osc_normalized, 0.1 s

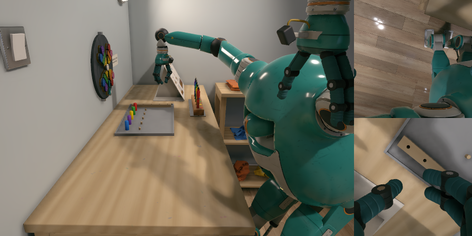R 318 -680 152, -1 1 -100, 88 48 0, 23, tips 0 -21 146, 12 19 146, -12 21 147. L 242 285 310, 0 0 -100, 0 -100 0, 126, tips 0 75 145, 12 -74 147, -12 -74 147. Base. Camera 580 645 441, -23 -91 -35, -97 25 0

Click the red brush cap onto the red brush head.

[0.129, 0.033, -0.033, 0.002, -0.003, -0.053, 0.64, 0.000, 0.000, 0.000, 0.000, 0.000, 0.000, 0.000, 0.000, 0.000, 0.000, 0.000, 0.000, 0.000, 0.000, 0.000, -1.00, 0.000, 0.000, 0.000, 0.000, 0.000, 0.000, 0.000, 0.000, 0.000, 0.000, 0.000, 0.000]
